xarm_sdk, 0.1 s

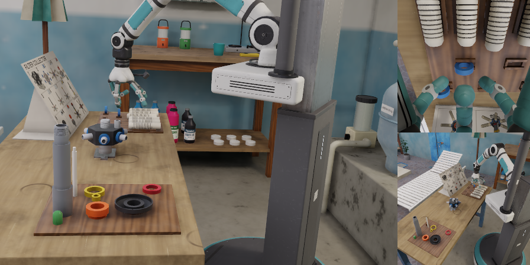R 670 9 60, 0 0 -100, 32 95 0, 98, tips 0 -119 127, 110 -36 130, 19 25 146, 13 -17 93, -29 -10 146. Base. Camera -483 1528 482, 44 -85 -27, -88 -47 6
arm.set_servo_cartesian([669.9, 8.5, 59.6, 179.9, 0.0, 161.5])
arm.set_gripper_position(527)
arm.move_thumb(0.0, -118.8, 126.9)
arm.move_index(110.5, -35.6, 130.1)
arm.move_middle(18.6, 25.1, 146.2)
arm.move_ring(12.7, -16.6, 93.1)
arm.move_little(-29.4, -9.9, 146.4)
base.move(0.0, 0.0, 0.0)

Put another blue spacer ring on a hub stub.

arm.set_servo_cartesian([669.6, 9.2, 53.7, 179.9, 0.1, 161.4])
arm.set_gripper_position(528)
arm.move_thumb(0.0, -118.6, 126.5)
arm.move_index(111.7, -35.9, 128.9)
arm.move_middle(18.7, 25.3, 146.2)
arm.move_ring(12.7, -16.5, 93.1)
arm.move_little(-29.3, -9.9, 146.4)
